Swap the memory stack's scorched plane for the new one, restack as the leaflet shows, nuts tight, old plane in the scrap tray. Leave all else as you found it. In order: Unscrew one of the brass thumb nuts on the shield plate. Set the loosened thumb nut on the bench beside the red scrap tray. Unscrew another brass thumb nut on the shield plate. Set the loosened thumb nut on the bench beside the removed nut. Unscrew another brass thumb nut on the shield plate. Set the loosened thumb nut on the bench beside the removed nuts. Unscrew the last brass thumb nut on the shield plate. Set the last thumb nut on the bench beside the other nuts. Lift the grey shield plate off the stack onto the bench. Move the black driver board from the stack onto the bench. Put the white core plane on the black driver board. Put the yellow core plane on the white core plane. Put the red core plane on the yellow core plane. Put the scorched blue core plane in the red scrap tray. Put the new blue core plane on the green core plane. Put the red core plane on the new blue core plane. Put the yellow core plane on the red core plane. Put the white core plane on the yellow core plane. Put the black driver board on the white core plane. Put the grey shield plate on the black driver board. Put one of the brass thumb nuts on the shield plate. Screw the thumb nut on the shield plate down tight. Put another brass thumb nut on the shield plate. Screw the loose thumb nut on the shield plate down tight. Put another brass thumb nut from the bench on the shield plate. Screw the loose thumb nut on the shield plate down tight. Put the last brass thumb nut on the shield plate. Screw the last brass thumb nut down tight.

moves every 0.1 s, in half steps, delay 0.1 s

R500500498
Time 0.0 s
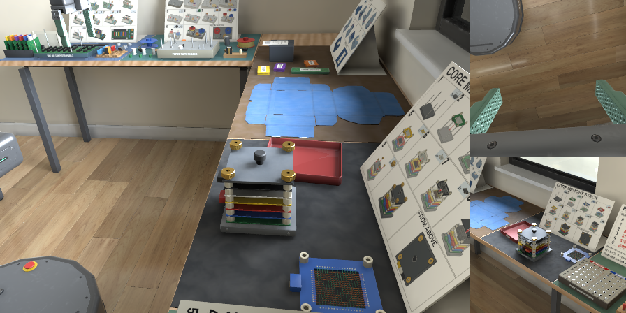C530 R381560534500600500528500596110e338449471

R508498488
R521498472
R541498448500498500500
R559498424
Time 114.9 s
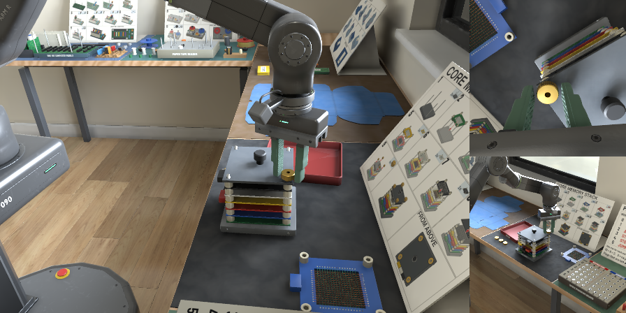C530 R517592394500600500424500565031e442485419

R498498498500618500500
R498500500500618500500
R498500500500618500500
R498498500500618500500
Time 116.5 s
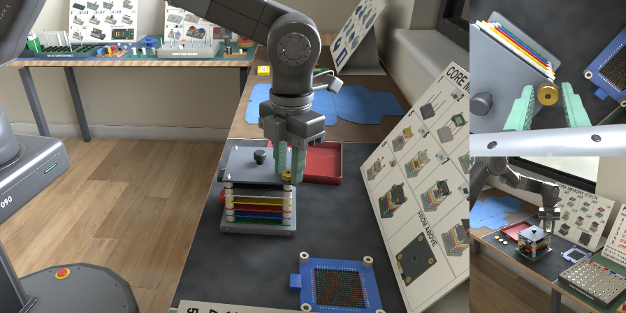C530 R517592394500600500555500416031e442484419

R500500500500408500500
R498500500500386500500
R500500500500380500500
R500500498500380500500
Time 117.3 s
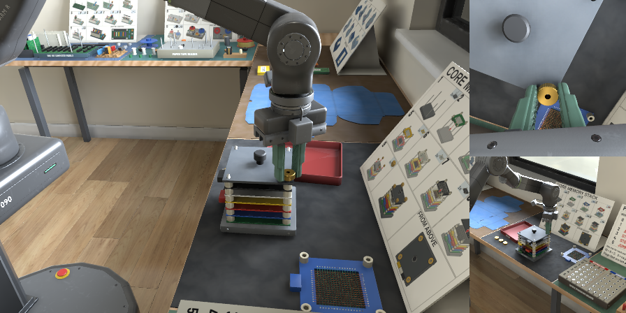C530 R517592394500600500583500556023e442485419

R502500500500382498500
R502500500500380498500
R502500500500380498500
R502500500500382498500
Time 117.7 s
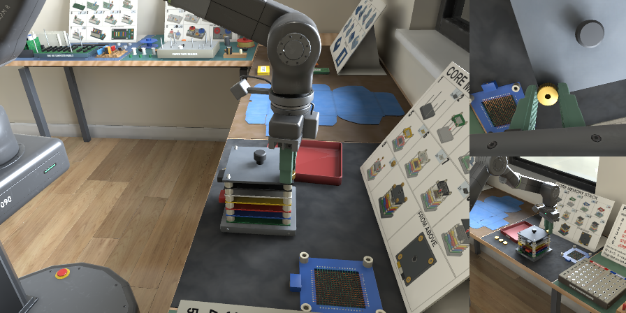C530 R517592394500600500508500600023e442485419

R502498502500382498500
R502498502500382500500
R502498502502382500500
R500498502502380498500
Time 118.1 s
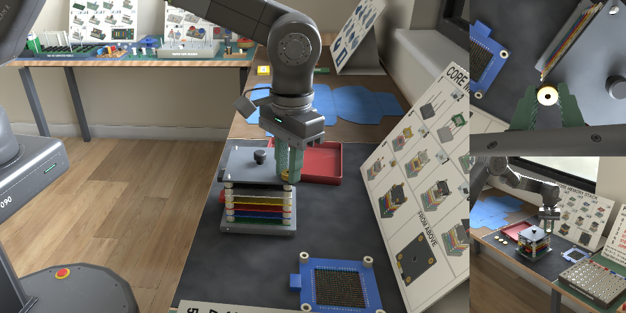C530 R517592394499600500427499569023e442485419

R500498502502380498500
R500498502500382500500
R500498502500382500500
R500498502502382500500
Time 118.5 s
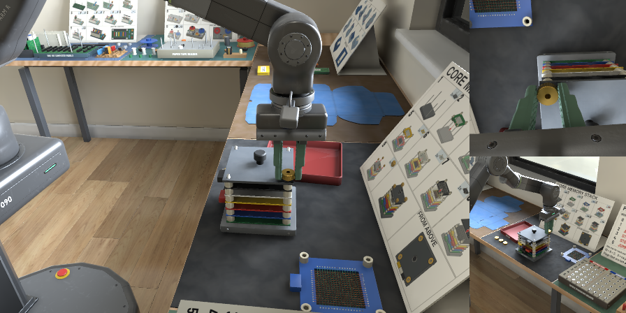C530 R517592394499600500401499486023e442485419

R500498502502382500500
R500498502502382500500
R500498502500388500500
R498498502500430498500
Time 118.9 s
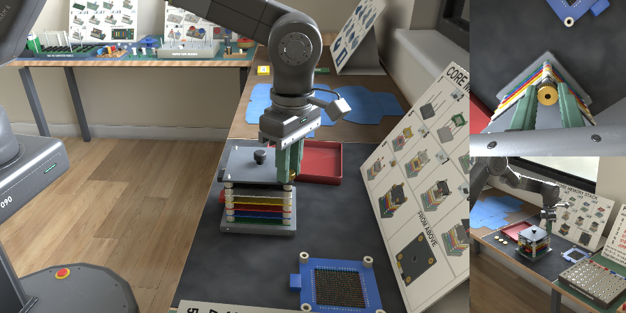C530 R517592394499600500440499420023e442485419

hold
R498498502500496500500
hold
hold
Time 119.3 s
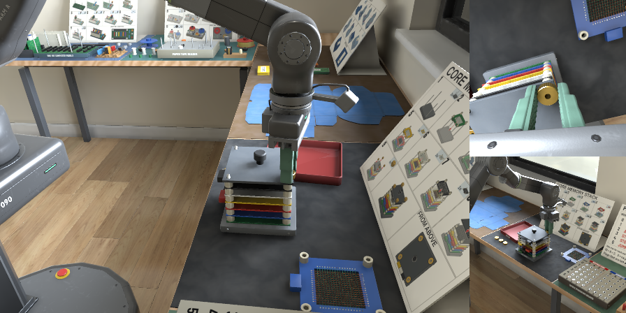C530 R517592394500600499467499405023e442484419

R498498502500504500510
R498498502500514500508
R498498502500554500500
R498498502500596500500
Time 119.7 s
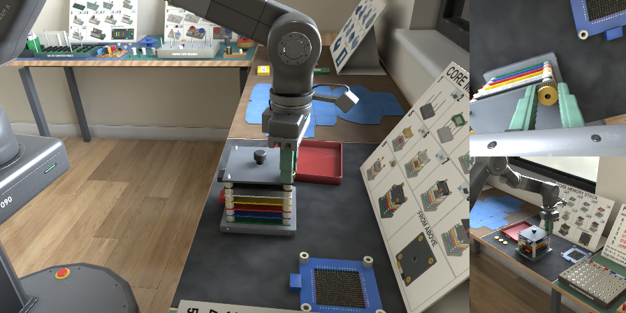C530 R517592394500600500464499407023e442484419

R498500500500614500500
R498500498500618500500
R498498498500618500500
R498498500500618500500
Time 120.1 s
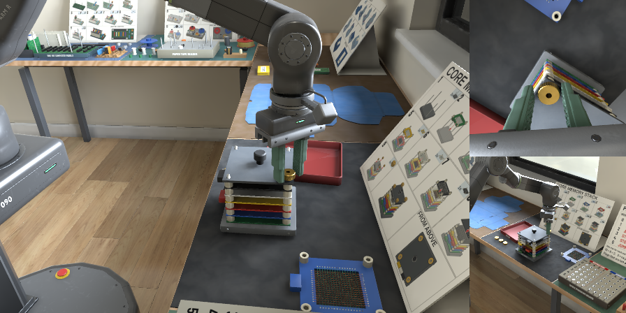C530 R517592394500600500404500471031e442485419

R498498500500618500500
R498498500500616500500
R498498500500616500500
R498498500500618500500
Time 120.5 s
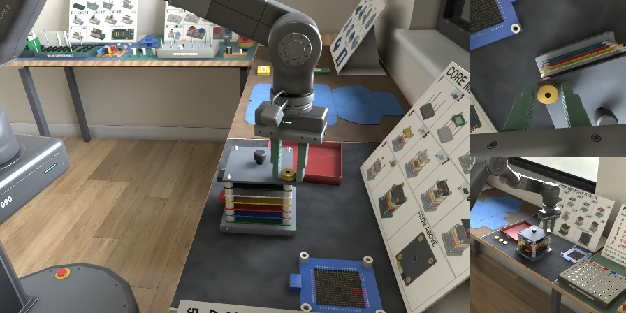C530 R517592394500600500417500556031e442485419

R500498500500618500500
R500498498500618500500
R498500498500618500500
R498498500500618500500
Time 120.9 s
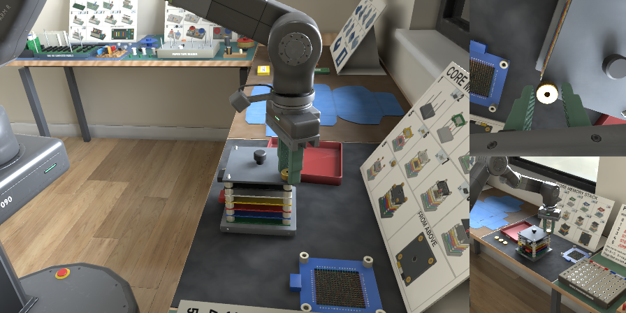C530 R517592394500600500481500598031e442485419

R498498500500618500500
R498498500500616500500
R498498500500616500500
R498498500500618500500
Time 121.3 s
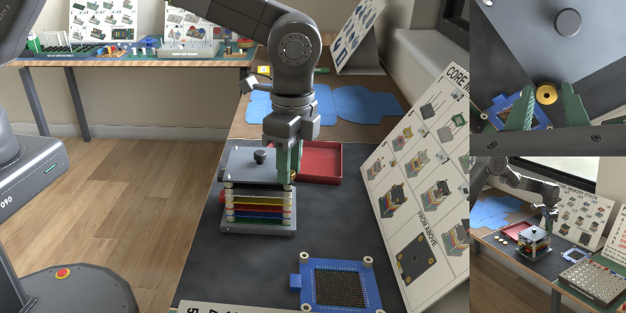C530 R517592394500600500564500577031e442485419

R498498500500618500500
R498498500500618500500
R498498500500618500500
R498500498500618500500
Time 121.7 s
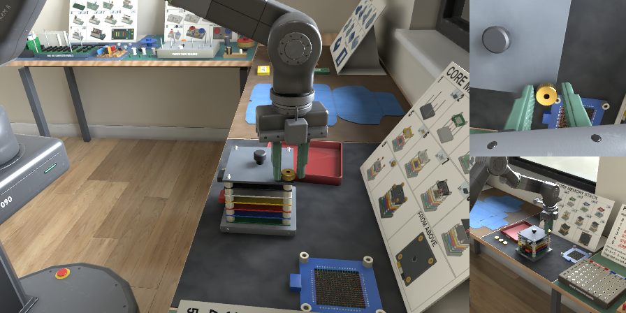C530 R517592394500600500600500498031e442484419

R498500498500618500500
R498498500500610500483
R498498500500570500500
R498498500500518500500
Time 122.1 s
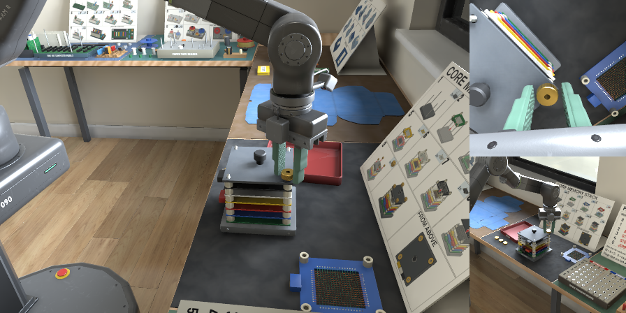C530 R517592394500600500563500422031e442485419

R498498500500456500500
R498498500500406498500
R498498500500386498500
R500498500500382500500
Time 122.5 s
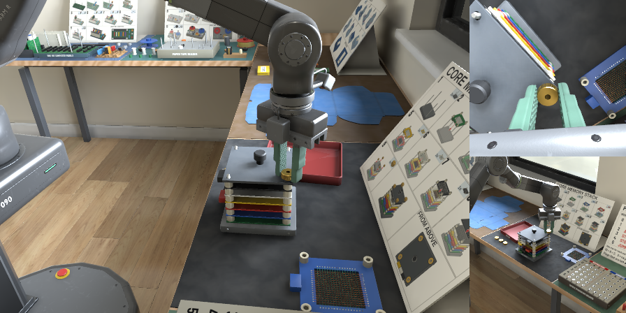C530 R517592394500600500580500440023e442484419

R500498498500382500500
R500498498500382498500
R500498500500382498500
R500498500500382500500
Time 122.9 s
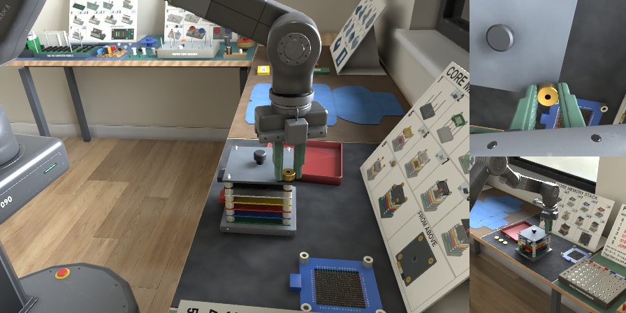C530 R517592394500600500593500536023e442484419

R502498500500380500500
R502498500500380498500
R502498500502382498500
R502498500502382500500
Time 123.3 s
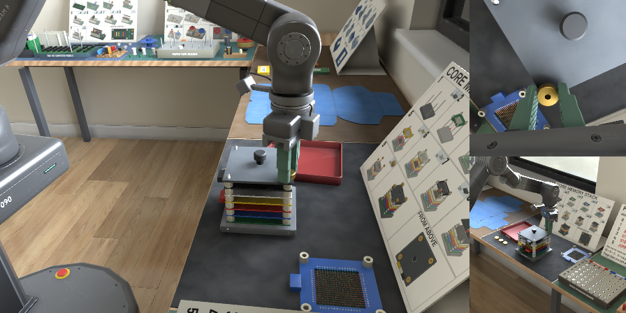C530 R517592394500600500541500591023e442484419

R502498500500382498500
R502498502500382498500
R502498502502380498500
R502498502502380498500
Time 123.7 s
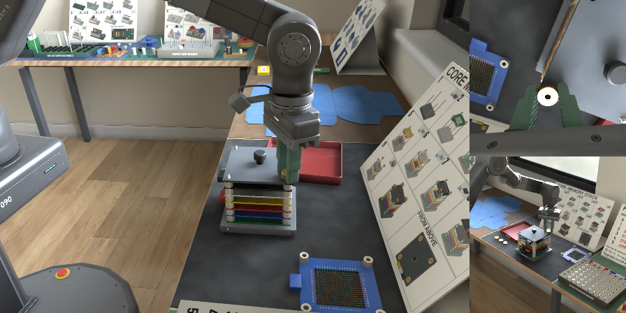C530 R517592394499600500444500583023e442485419

R502498502502382500500
R500498502500382500500
R500498502500382498500
R500498502502382500500
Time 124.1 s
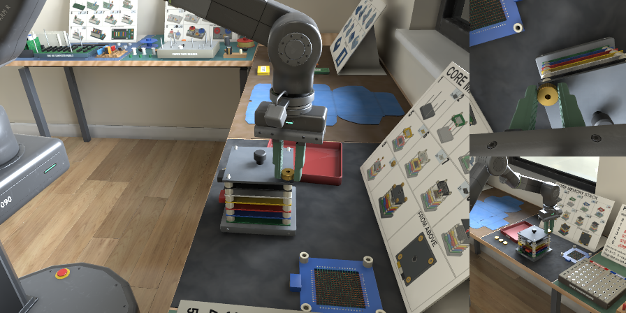C530 R517592394499600500400499508023e442485419

R500498502502380500500
R500498502502380500500
R498498502502382498500
R498498502502390498500
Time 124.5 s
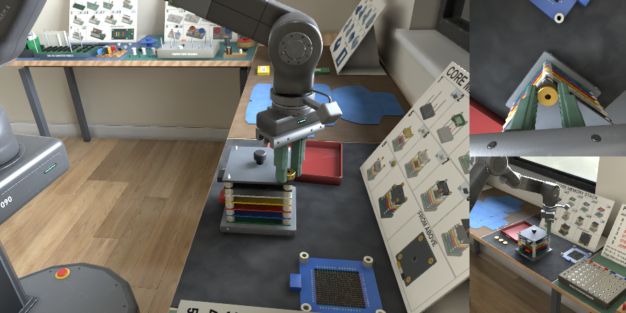C530 R517592394499600500432499427023e442485419

R498498502500432500500
R498498502500476500500
hold
hold
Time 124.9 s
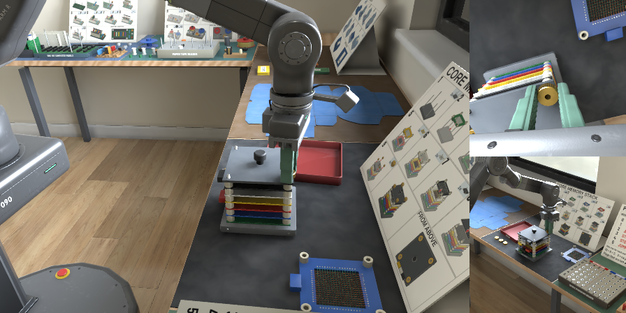C530 R517592394500600500467500405023e442484419

R498498502500502500510
R498498502500512500508
R498498502500554500500
R498498500500596500500
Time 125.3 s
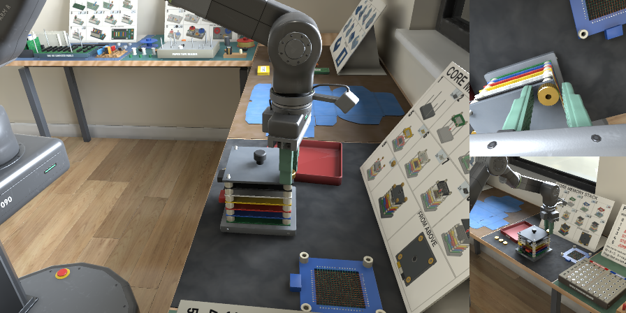C530 R517592394500600500451500413033e442484419

R498498498500614500500
R498498498500618500500
R498498500500618500500
R498498500500618500500
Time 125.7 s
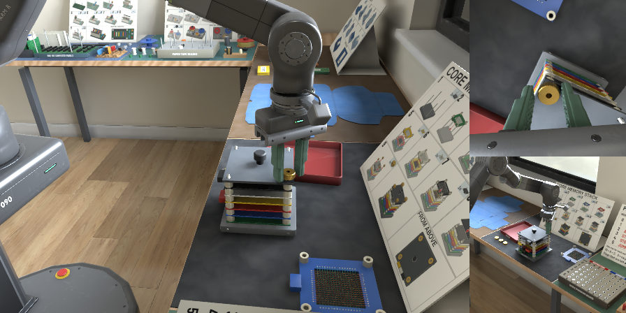C530 R517592394500600500402500482031e442484419

R498498500500618500500
R498498500500618500500
R498498500500618500500
R498500498500616500500
